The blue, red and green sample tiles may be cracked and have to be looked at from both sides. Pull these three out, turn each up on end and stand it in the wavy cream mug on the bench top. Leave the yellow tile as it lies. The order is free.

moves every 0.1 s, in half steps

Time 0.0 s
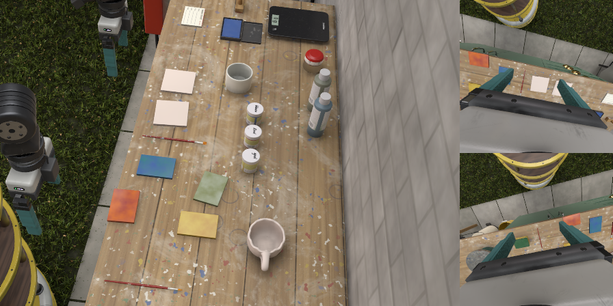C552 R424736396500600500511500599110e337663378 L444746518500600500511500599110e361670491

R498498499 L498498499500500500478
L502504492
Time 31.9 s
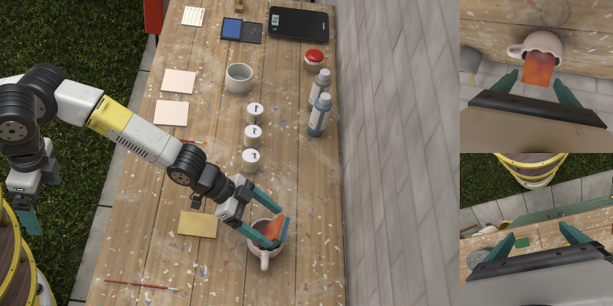C552 R424736396500600500511500599110e337663378 L547783415579556476530500596088e412716455

L496494501498500499522
L486488504
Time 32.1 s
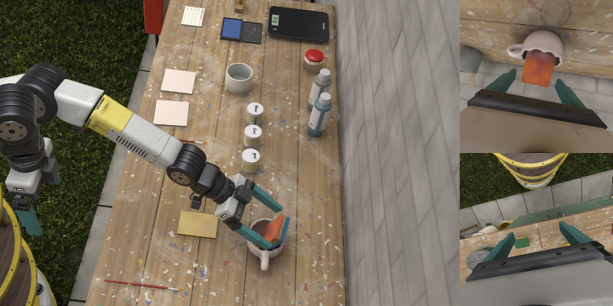C552 R423736396500600500511500599110e337663378 L547783415579556475530500596109e412716455

L474482508
L458470514
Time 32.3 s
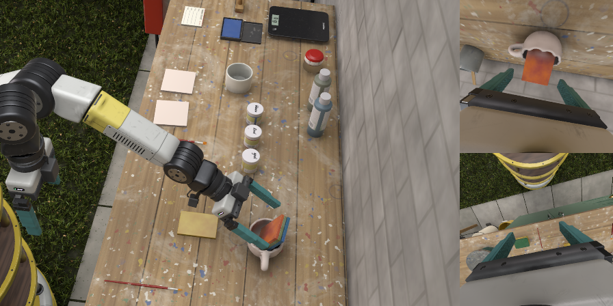C552 R423736396500600500511500599110e337663378 L545781416579555475530500596110e411712456

L446462524
L441458538
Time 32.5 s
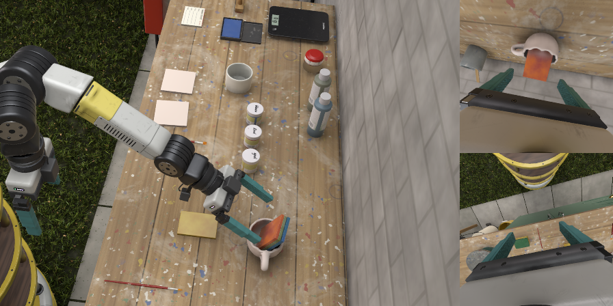C552 R423736396500600500511500599110e337663378 L539777418580555475530500596110e406704458

L444462549
L452468558
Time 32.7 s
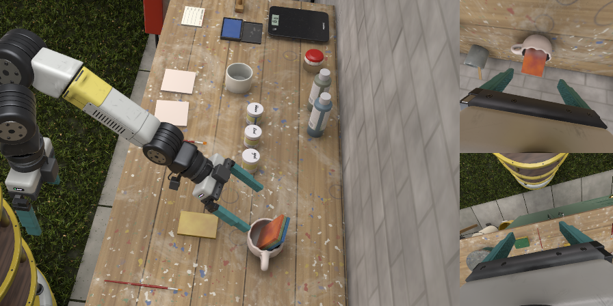C552 R423736396500600500511500599110e337663378 L533773424580555475529500596110e401697462

L460474558
L470480547
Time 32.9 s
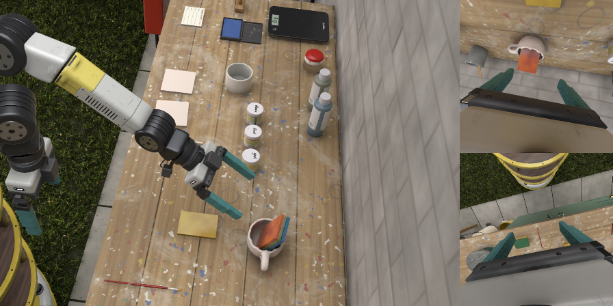C552 R423736396500600500511500599110e337663378 L528770430580555475529500596110e397693468

L480488529
L489494513
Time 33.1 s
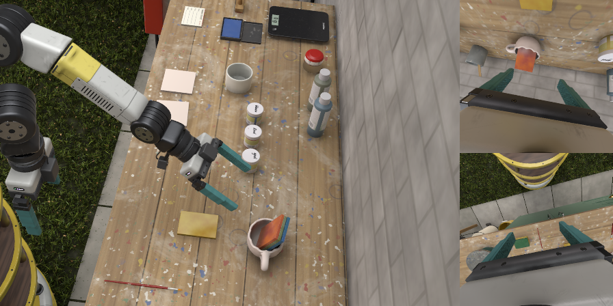C552 R423736396500600500511500599110e337663378 L526769434580555475530500596110e396691471

hold
hold
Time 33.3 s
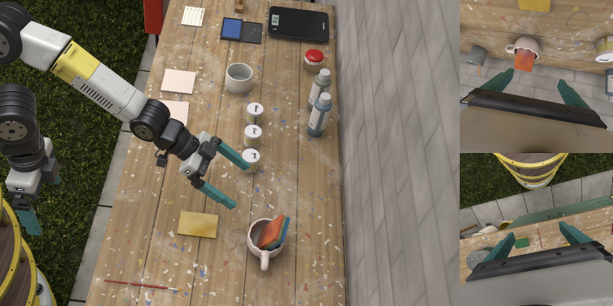C552 R423736396500600500511500599110e337663378 L526769434579555475530500596110e395690472

hold
hold
